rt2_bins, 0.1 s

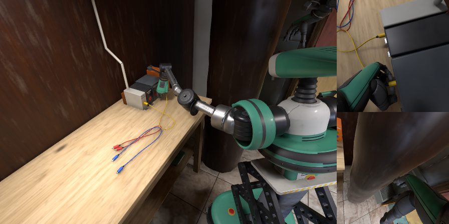R 423 -188 397, 0 0 -100, 100 0 0, 96, tips 15 -12 123, 21 106 124, 4 106 125, -13 107 122, -28 104 102. L 704 488 48, 66 -6 -75, 68 -38 62, 7, tips 13 -32 106, 18 -62 108, 6 -45 63, -10 -43 56, -22 -41 51. Base. Camera -368 562 678, 79 -9 -61, -16 -99 -6

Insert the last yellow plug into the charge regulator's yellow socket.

0 128 128 128 128 128 128 0 128 128 128 128 128 128 128 128 128 128 128 128 128 128 128 119 120 137 139 133 133 218 128 127 127 128 129 128 128 128 129 128 129 129 128 128 130 128 128 128
